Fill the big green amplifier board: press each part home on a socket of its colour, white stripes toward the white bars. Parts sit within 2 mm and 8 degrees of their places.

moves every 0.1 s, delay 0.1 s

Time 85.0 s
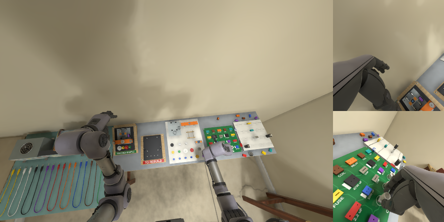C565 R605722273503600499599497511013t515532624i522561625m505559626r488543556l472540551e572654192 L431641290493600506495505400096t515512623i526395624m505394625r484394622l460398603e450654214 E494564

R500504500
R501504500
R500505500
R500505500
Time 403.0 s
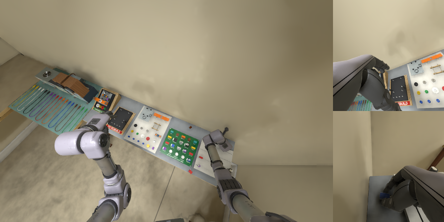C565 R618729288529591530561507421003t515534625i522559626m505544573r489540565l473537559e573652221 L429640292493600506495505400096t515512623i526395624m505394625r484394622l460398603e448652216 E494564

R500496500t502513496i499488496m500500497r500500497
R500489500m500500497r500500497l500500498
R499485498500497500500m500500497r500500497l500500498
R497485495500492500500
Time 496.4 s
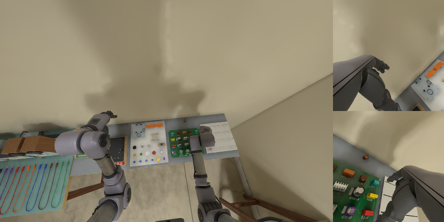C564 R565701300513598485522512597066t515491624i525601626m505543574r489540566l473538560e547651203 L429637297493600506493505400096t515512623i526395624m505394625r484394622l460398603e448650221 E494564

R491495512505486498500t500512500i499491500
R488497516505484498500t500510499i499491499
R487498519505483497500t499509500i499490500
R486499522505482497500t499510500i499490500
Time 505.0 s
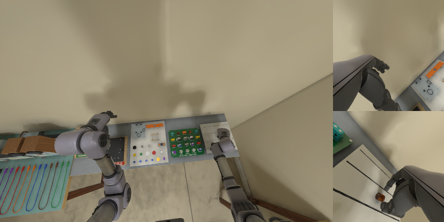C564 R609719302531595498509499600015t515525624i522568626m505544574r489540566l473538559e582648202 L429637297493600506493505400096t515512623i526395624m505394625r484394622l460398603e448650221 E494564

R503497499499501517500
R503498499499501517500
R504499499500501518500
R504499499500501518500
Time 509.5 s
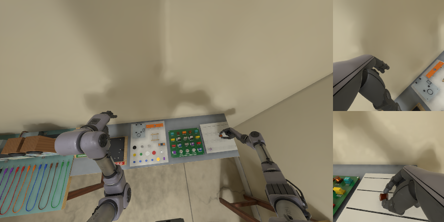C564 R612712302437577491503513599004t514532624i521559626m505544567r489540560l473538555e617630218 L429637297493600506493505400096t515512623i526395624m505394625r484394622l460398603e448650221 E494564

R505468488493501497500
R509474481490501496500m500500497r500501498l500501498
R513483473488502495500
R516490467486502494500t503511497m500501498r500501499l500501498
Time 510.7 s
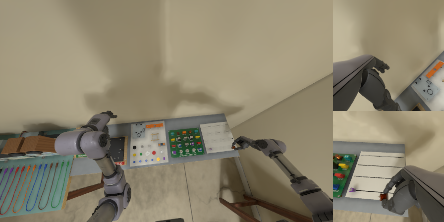C564 R623703278450579464513548586005t514532624i521558626m505545563r488542556l472540551e632611204 L429637297493600506493505400096t515512623i526395624m505394625r484394622l460398603e448650221 E494564

hold
B498499505
B494498513
B490497523
B486497531
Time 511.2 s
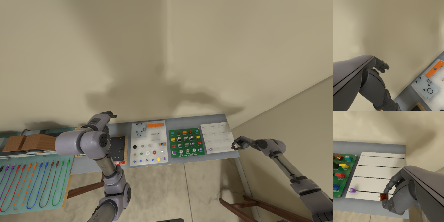C564 R622703278451579463513548587005t514532624i521558626m505545563r488542556l472540551e632612205 L429637296493600506494505400096t515512623i526395624m505394625r484394622l460398603e448650220 E494564

B482496540
B478494548
B475493555
Rt504511497r500501499 B473492562
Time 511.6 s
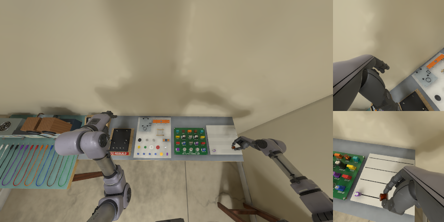C564 R619703279451579462511548587005t514532624i521558626m505545563r488542556l472540551e630611206 L425637293493600506496506400096t515512623i526395624m505394625r484394622l460398603e446650217 E494564

B471491567
B468490572
B467490575
B465489578
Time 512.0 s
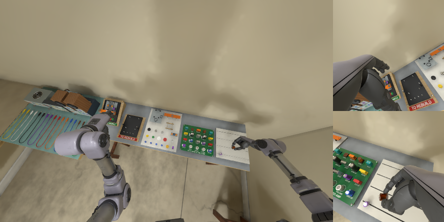C564 R617706278452579461510549587005t515532624i521558626m505545563r488543555l472540551e629615205 L423640290493600506497506400096t515512623i526395624m505394625r484394622l460398603e444653214 E494564

B465489579
B465489579
B465489579
B467490576
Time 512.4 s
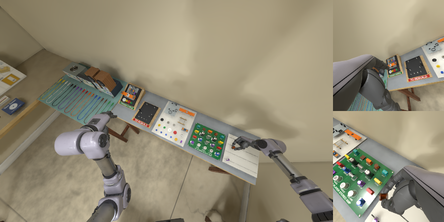C564 R617700283453579460506549587005t515532624i521558626m505545563r488543555l472540551e632609212 L423634287493600506501506400096t515512623i526395624m505394625r484394622l460398603e447647209 E494564

B468490573
B469491571
B472492564
B474492559
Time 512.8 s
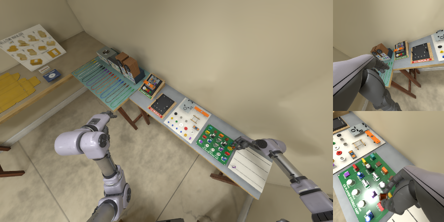C564 R620703277453579460508549587005t515532624i521558626m505545563r488543555l472540551e634612206 L426638284493600506499506400096t515512623i526395624m505394625r484394622l460398603e449650207 E494564

B477493552
B480494545
B483496537
R500500500 B488497528
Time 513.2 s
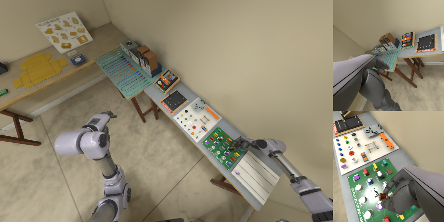C564 R618703282451579462511549587005t515532624i521558626m505545563r488543555l472540551e629612209 L424638297493600506496506400096t515512623i526395624m505394625r484394622l460398603e444650221 E494564

B492498519
B496499509
hold
hold
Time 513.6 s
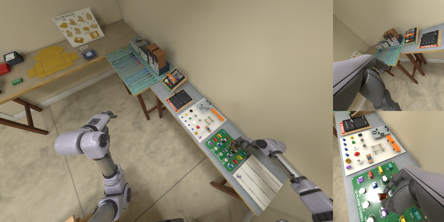C564 R618703279451579463512548587005t515532624i521558626m505545563r488543555l472540551e629612206 L425638296493600506495506400096t515512623i526395624m505394625r484394622l460398603e444650220 E494564

hold
hold
hold
R502496499500501496500
R504492497499502492500
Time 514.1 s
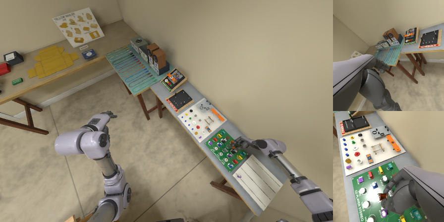C564 R618703279451579463512548587005t515532624i521558626m505545563r488543555l472540551e629612206 L425638296493600506494505400096t515512623i526395624m505394625r484394622l460398603e444650220 E494564

R508493495499503488500
R511495492499504485500
R514496490499505483500
R517497489499505482500
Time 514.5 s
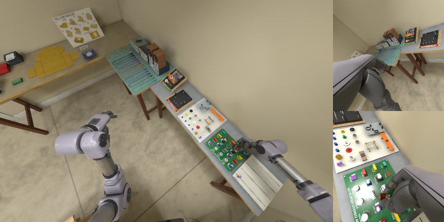C564 R623701276466587464527546585005t515532624i521558626m505545563r488543555l472540551e633604202 L425638296493600506494505400096t515512623i526395624m505394625r484394622l460398603e444650220 E494564

R520498487498504482500
R521499487498504483500
R522499487499504483500
R522500486499504483500
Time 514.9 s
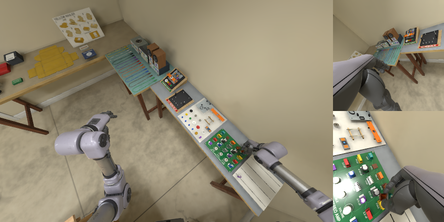C564 R633700271488592463544538581005t515532624i521558626m505545563r488543555l472540551e633602198 L425638296493600506494505400096t515512623i526395624m505394625r484394622l460398603e444650220 E494564

R523501485499505482500t502512496i499490496
R524502485499505482500
R524502484498505482500
R523502485498504482500
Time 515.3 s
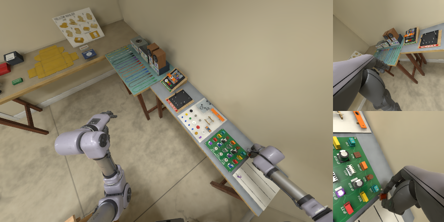C564 R644700264510592462558526577005t515532624i521559626m505545563r488543555l472540551e629608192 L425638296493600506494505400096t515512623i526395624m505394625r484394622l460398603e444650220 E494564

R523504486498504482500
R523505486499504483500
R523506487499504482500
R521507487498505482500
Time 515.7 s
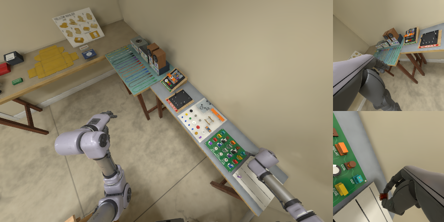C564 R654701259529587459567512573005t515532624i521559626m505545563r488543555l472540551e623616188 L425638296493600506494505400096t515512623i526395624m505394625r484394622l460398603e444650220 E494564

R519510488498505482500
R518513489499504482500
R515518491499504483500
R512524493499504484500
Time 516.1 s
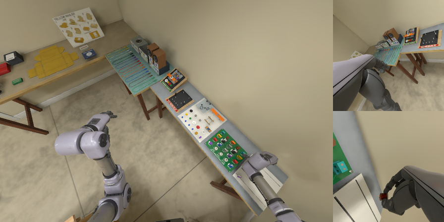C564 R664705253547575454573495568005t515532624i521559625m505545563r488543555l472540551e612628189 L425638296493600506494505400096t515512623i526395624m505394625r484394622l460398603e444650220 E494564

R506527496499502488500
R502528498499501493500
R500524500
R500517501500500499500
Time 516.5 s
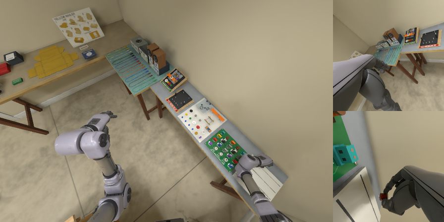C564 R667717251558564450574483564005t515532624i521559625m505545563r488543555l472540551e598641199 L425638296493600506494505400096t515512623i526395624m505394625r484394622l460398603e445650220 E494564

R500509500
R500503499
hold
hold
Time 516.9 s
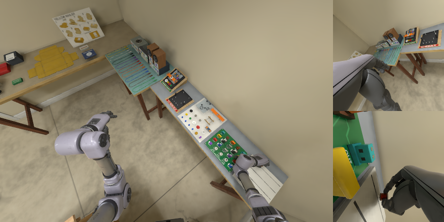C564 R667721251559564450574482565005t515532624i521559625m505545563r488543555l472540551e597642201 L425638296493600506494505400096t515512623i526395624m505394625r484394622l460398603e444650220 E494564

hold
hold
R502501501503507499500
R503502502505512497500
R502503503504509497500
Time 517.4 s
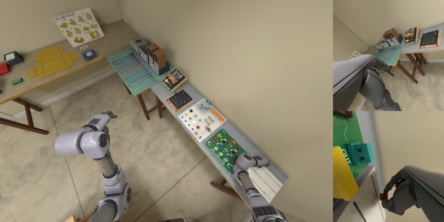C564 R668720247556565448578479559005t515532624i521559625m505545563r488543555l472540551e596642201 L425637293493600506494505400096t515512623i526395624m505394625r484394622l460398603e445650217 E494564

R500503500
R500503499
hold
R500501500
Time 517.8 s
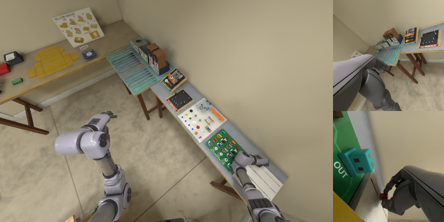C564 R668722251554565447581477554005t515532624i521559625m505545563r488543555l472540551e594643208 L425638296493600506494505400096t515512623i526395624m505394625r484394622l460398603e444650220 E494564

hold
hold
hold
R500502501
R500503500
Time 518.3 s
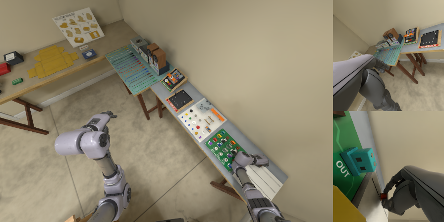C564 R668723251554565447581477554005t515532624i521559625m505545563r488543555l472540551e594643207 L425638296493600506494505400096t515512623i526395624m505394625r484394622l460398603e444650220 E494564

R500502500
Rt501510497i499488496
hold
hold
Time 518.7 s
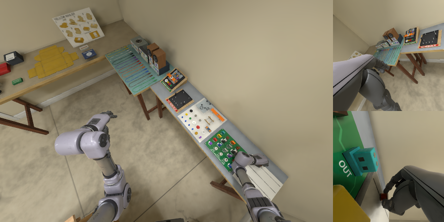C564 R668723251554565447581477554005t514532624i521559626m505545563r488543555l472540551e594644208 L425638296493600506494505400096t515512623i526395624m505394625r484394622l460398603e444650220 E494564

Rt501505499i499494498
Rt501500500i500501500
Rt501500500
Rt501500500i500501500
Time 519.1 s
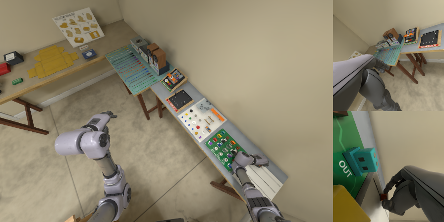C564 R668723251554565447581477554006t514531624i522560626m505545563r488543555l472540551e594644208 L425638296493600506494505400096t515512623i526395624m505394625r484394622l460398603e444650220 E494564

Rt500499500i500501500
hold
Rt500495500i500504500
Rt500496500
Ri500504500m500499503r500499503l500499502
Rt501500500m500499507r500498506l500499504
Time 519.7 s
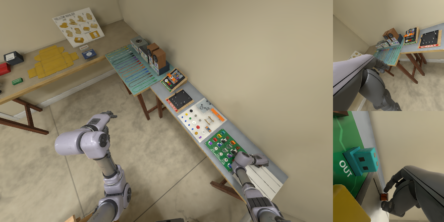C564 R668723251554565447581477554013t514527624i522564626m505545563r488543555l472540551e594644208 L425638296493600506494505400096t515512623i526395624m505394625r484394622l460398603e444650220 E494564

R500496500m500498507r500498508l501498505
R500489500m500500506r500498506l500499505
R500484500500500500500m500500505r500499504l500499504
R501483499r500500502
